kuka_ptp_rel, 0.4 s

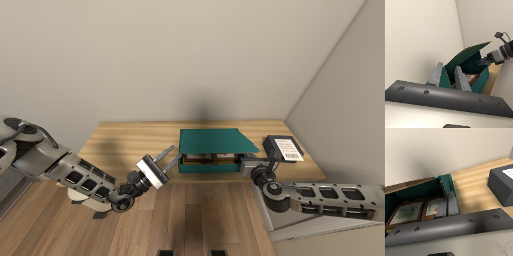R joints 47 60 -102 122 -39 -70 115, 435 -225 102, 95 1 -31, 0 -100 -5, 2. L joints 75 35 -147 110 -84 -81 120, 383 61 163, 64 -73 23, -60 -67 -43, 30. Torso joints 452. Base. Head 0 45. Camera 121 0 548, 71 0 -71, 0 -100 0

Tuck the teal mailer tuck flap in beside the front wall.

R: GRIP(0.2)
L: PTP_REL {A1 9.15, A2 6.74, A3 0.12, A4 -7.45, A5 -31.25, A6 13.47, A7 9.13}
